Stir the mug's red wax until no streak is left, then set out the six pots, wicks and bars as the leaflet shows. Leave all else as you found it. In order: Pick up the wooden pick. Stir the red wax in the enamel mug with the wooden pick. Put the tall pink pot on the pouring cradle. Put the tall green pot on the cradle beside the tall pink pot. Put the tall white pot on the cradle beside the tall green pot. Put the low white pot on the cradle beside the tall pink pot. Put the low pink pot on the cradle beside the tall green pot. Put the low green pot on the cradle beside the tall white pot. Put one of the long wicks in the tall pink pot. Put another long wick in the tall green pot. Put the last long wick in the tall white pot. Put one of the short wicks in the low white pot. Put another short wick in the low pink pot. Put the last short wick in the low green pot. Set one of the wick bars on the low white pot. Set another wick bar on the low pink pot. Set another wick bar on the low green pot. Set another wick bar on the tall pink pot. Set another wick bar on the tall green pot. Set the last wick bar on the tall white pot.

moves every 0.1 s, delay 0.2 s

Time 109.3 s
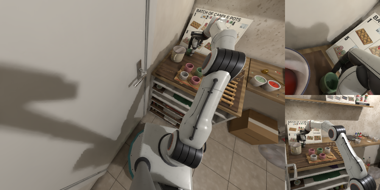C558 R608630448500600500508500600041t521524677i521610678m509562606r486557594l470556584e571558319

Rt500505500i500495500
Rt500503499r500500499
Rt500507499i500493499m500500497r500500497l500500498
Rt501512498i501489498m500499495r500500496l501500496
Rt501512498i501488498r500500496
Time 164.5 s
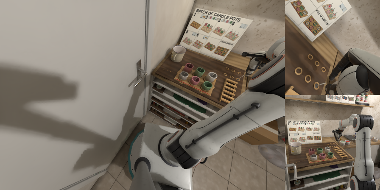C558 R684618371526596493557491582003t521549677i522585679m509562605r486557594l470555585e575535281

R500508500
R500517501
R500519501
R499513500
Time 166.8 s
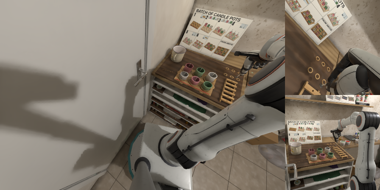C558 R664613366527596494557490582000t521554677i523575679m509562602r486557591l469555583e558527269

R448497485
R449498485
R448498485
R449498485
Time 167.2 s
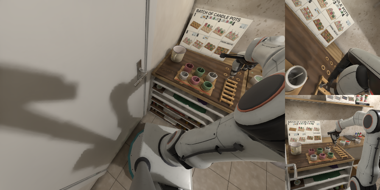C558 R642612360527596494557489582000t521554677i523575679m509562602r486557591l469555583e544525255

R448497485
R448498485
R460499488
R480500494
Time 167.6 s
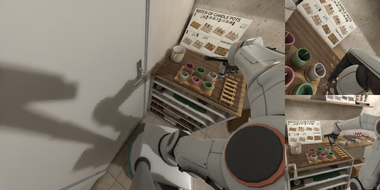C558 R620610354527596494557489582000t521554677i523575679m509562602r486557591l469555583e536527239

hold
hold
hold
hold
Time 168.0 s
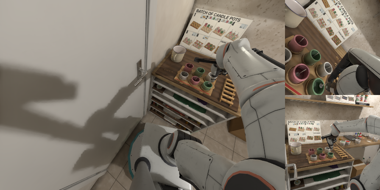C558 R612610351526596493557490582000t521554677i523575679m509562602r486557591l469555583e535528236

hold
hold
R501500501
hold
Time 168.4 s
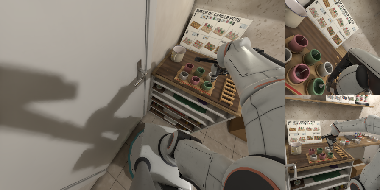C558 R612610351526596493557491582000t521554677i523575679m509562602r486557591l469555583e535528236

R500500500
hold
R500502499
R498516500
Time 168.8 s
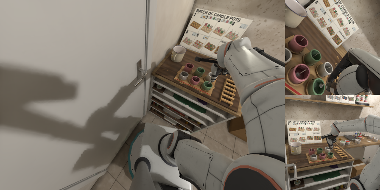C558 R612610352526596493557491582000t521554677i523575679m509562602r486557591l469555583e535528236

R497529500
R500526500
R504513500
R503505500
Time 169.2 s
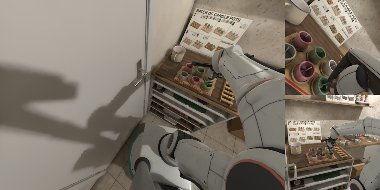C558 R612619352526596492557491582000t521554677i523575679m509562602r486557591l469555583e536527239

R501503500
hold
hold
hold
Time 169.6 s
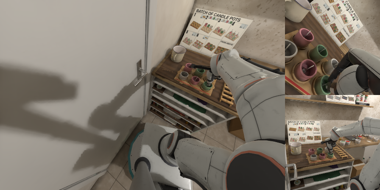C558 R612621352526596493557491582000t521554677i523575679m509562602r486557591l469555583e537527240

Rt500501500i500499500
Rt500501500i500499500
Rt500499500i500501500
Rt500498500i500502500
Rt500497500i500503500
Rt500497500i499504500
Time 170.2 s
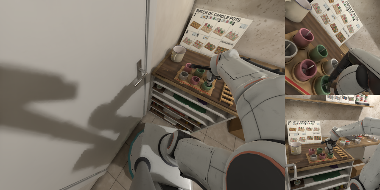C558 R612621352526596493557491582000t521553677i523576679m509562602r486557591l469555583e537527240

Rt500492500i498510499m500500501r500500501l500500501
Ri498510499m500500502r500500502
Rt500495500i499508500l501500502
Rm500500502r500500502l501500501
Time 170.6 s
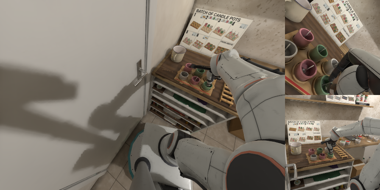C558 R612621352526596493557491582003t521548677i522582678m509562603r486557592l469555583e537527240

Ri500501500
hold
R504492495
R511478488
R520479478500500502500
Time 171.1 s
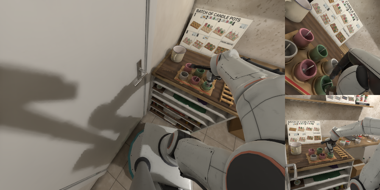C558 R613621352526596493557491582009t521545677i522587678m509562605r486557594l470555584e536527239

R528497469500500503500
R534513463500500503500
R535518461500500502500
R535518461500501502500
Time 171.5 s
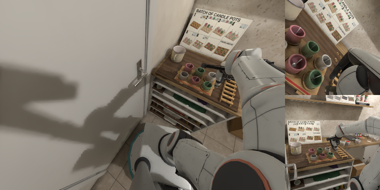C558 R622617341523597493557493582009t521545677i522587678m509562605r486557594l470555584e530528239

R534519461
R526515470
R512507485
R502502497
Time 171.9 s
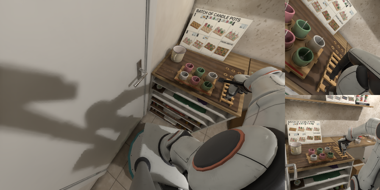C558 R636625325519598494558494582009t521545677i522587678m509562605r486557594l470555584e528527246

hold
hold
hold
R500509499500499500500
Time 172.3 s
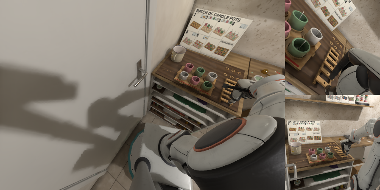C558 R638626323520598493558494582009t521545677i522587678m509562605r486557594l470555584e529527246

R500517499
R500518500
R500512500
R500506500
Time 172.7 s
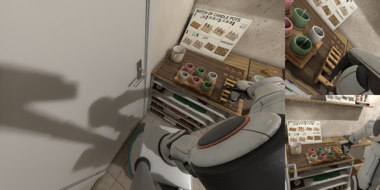C558 R638630323520598493557494582009t521545677i522587678m509562605r486557594l470555584e531527248

hold
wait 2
Rt500506500i500496500
hold
Ri500496500
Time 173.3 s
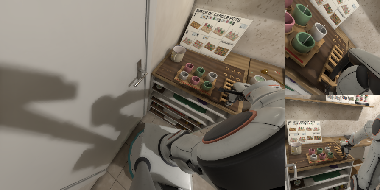C558 R638633323520598493557494582009t521545677i522587678m509562605r486557594l470555584e531527248

hold
Rt501505498i501495498m500500497r500501497l500501498
Rt501506498i501494498m500499495r500500496l501500496
R500499500t501507498i501493498r500500496l501501496
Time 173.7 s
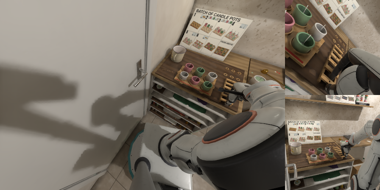C558 R638633323520598493557494582003t521549677i522584678m509562605r486557594l470555584e531527248

R500496500i501494499m500500495r500500496l501501496
R496487503m500500495r500500496l501501496
R488476510r499500496
R480469518m500500496r499501496l500501497
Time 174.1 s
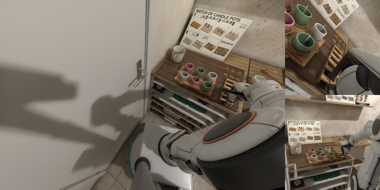C558 R638631323520598494557494582001t521550676i523583678m509562599r486557588l470557579e530527247

R474469523m500500496r499501496l500501497
R469473527
R466481530m500501497r500502498l500501498
R464488532500499501500
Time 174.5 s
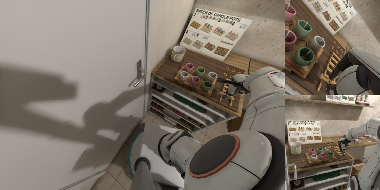C558 R629619331521598493557493582001t521550676i523583678m510562594r486558583l470558575e526529239

R463494533
R462497534
R462497534
R462498533
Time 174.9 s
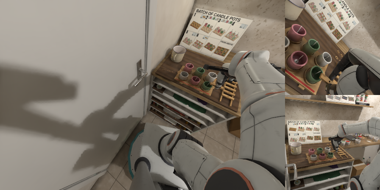C558 R613614345521598493557494582002t521550676i523583678m510563592r486559582l469559574e532529234

R462498533
R462498532
R462498532
R462498533
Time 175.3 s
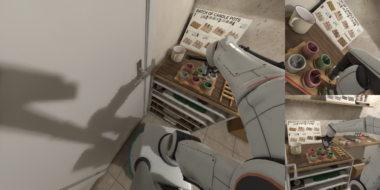C558 R597613359521598493557494582002t521550676i523583678m510563592r486559582l469559574e540527238

R462497533
R471498525
R486500512
hold
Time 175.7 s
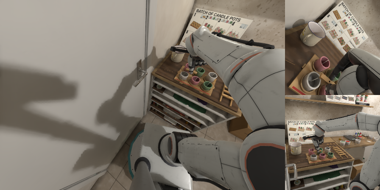C558 R580612373521598493557494582002t521550676i523583678m510563592r486559582l469559574e545526248

hold
hold
R501499499
R501500499
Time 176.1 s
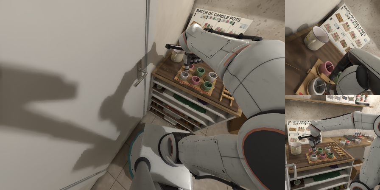C558 R578612375520598493557494582002t521550676i523583678m510563592r486559582l469559574e545526249

R500503498501501500500
R498507498501502499500
R498509498501502499500
R500508499
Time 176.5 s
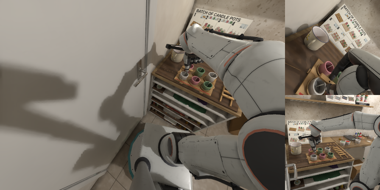C558 R578613375520598494558493581002t521550676i523583678m510563592r486559582l469559574e545526249

R501506499
R501506499
R500506500
R500506500
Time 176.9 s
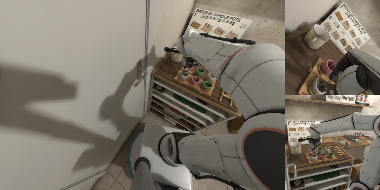C558 R578616374521598494559493581002t521550676i523583678m510563592r486559582l469559574e545525250

hold
R500501499
hold
hold
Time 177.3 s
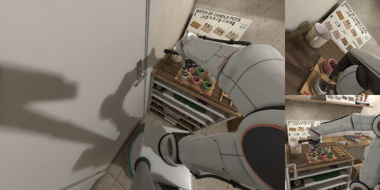C558 R578618375521598494559492581002t521550676i523583678m510563592r486559582l469559574e545525250

hold
hold
R501499499
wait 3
R501502500498500501500
R501505500497499503500
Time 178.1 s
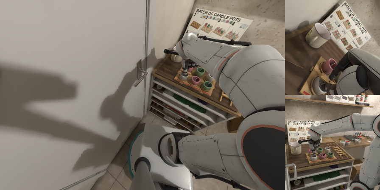C558 R578618374521598494559492581002t521550676i523583678m510563592r486559582l469559574e545525250

R501506500
R501505499499500501500
R500504499
R500503500
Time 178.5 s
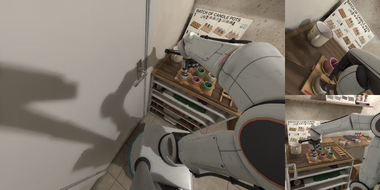C558 R578620374518598491558497581002t521550676i523583678m510563592r486559582l469559574e545525252

hold
hold
hold
Rt501503499i500497499
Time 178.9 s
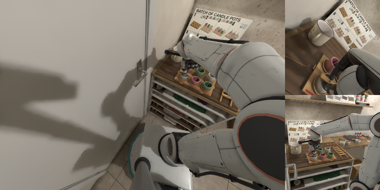C558 R578622374518598491558497581002t521550676i523583678m510563592r486559582l469559574e545525253

Rt501500500i500499500
Rt500499500i500501500
Rt500498500i500502500
Rt500498500i500503500
Rt500497500i500503500
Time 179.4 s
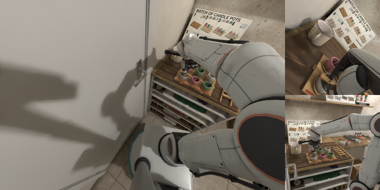C558 R578622374518598491558497581004t521549677i523584678m510563592r486559582l469559574e545525253

Rt500496500
hold
Rt500496500
Ri499502500
R500497499
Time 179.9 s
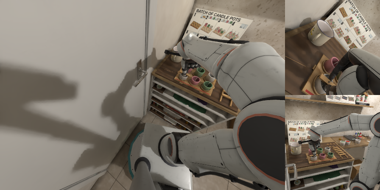C558 R578622374518598491558497581007t521546676i523586678m510563592r486559582l469559574e545525253

R500492499
R506485495m500500502r500500501l500499501
R517478489t500501501m500498505r500499503l500499502
R528480481m500497506l501496505
R535489476i500499500m499497506r500496505l501498508
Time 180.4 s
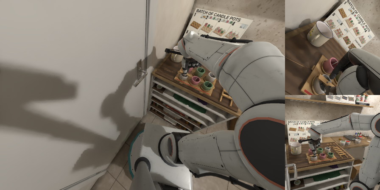C558 R580617373518598491558497581011t521544676i522588678m510563593r486559583l469558575e545526249

R540497473500500499500t500501500m499498505r500497505
R541500473m499500503r500498505
R541502472501500499500m500500503l501500503
R542502472m500501503r500500502
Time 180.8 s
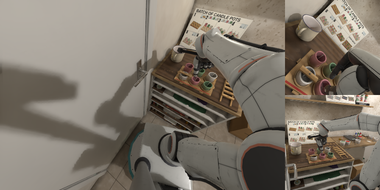C558 R595613363518598491558497582008t521545677i522588678m509559600r486555589l469556582e540527241

R541502472r500501502
R541502472m500501502r500501502
R542503472m500502502
R542503472500500498500r500501502
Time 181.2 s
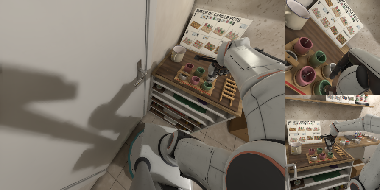C558 R613614351518598493557496582007t521545677i522588678m509560603r486556592l470555585e535527240

R540506473m500502502
R538511474
R537518475
R534525477
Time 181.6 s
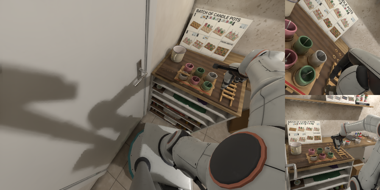C558 R631617339519598493557495582008t521545677i522588678m509562605r486557594l470555585e533527246

R525523483
R511512492
hold
R499499500
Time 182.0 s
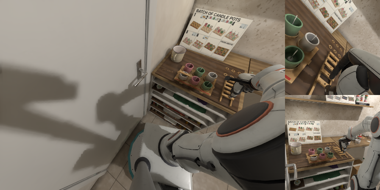C558 R644626331519598493557495582008t521545677i522588678m509562606r486557594l470555585e537526251

hold
R499505500
R499513500
R500517500500499499500
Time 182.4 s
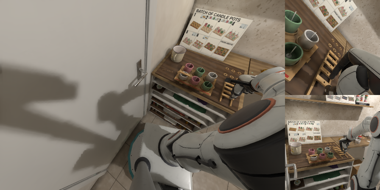C558 R644626331520598493557495582008t521545677i522588678m509562606r486557594l470555585e538526251

R500514500
R500508500
R499504500
hold
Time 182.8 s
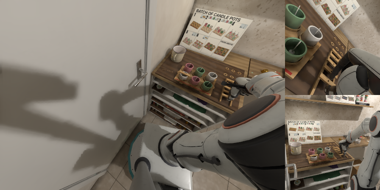C558 R644632331521598493556494582008t521545677i522588678m509562606r486557594l470555585e540526253

hold
hold
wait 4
Rt500506500i500494500
hold
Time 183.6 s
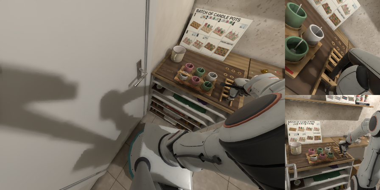C558 R644633331521598493557494582008t521545677i522588678m509562606r486557594l470555585e540526253

Rt500503500i500497500
Rt500505498i501495498m500500498r500500499l500500499
Rt500507498i501493498m500499495r500500496l500500496
Rl501500496
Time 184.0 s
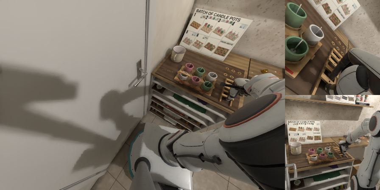C558 R644633331521598493557494582003t521549677i522584678m509562605r486557594l470555585e540526253

R499498500m500500495r500500496l501501496
R499495500t501507498m500500495r500500496l501501496
R497485502r500500496
R492470506m500500496r499500496l500501497
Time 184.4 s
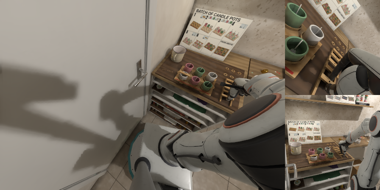C558 R644632331521598493557494582001t521550677i522583678m509562599r486557589l470556580e539526252

R484461511i501494498m500500496r499501496l500501497
R476460516
R468469521500500501500m500501496r500501497l500501498
R462482526
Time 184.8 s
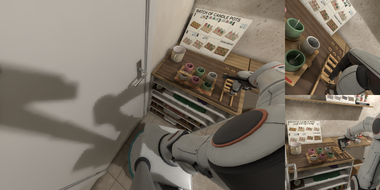C558 R637617336521597493557494582001t521550677i522583678m509562594r486557584l470558576e533527246

R458493529r500502498l500501499
R456497530
R456499530
R456499529
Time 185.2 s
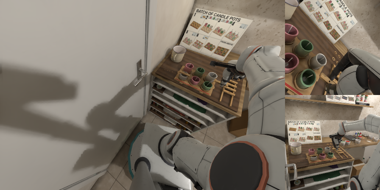C558 R619612347521598493557494582002t521550677i522583678m509563592r486559582l469559574e533528240

R456499529
R456499529
R465500523
R483500511
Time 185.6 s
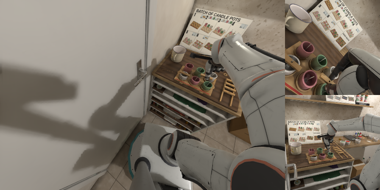C558 R600611360521597493557494582002t521550677i522583678m509563592r486559582l469559574e539527239

hold
hold
hold
R500500500
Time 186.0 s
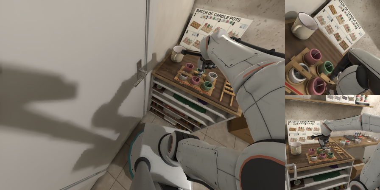C558 R596611363521598493557494582002t521550677i522583678m509563592r486559582l469559574e541527241

R500502500
R499507499501500500500
R499509498
R500508498
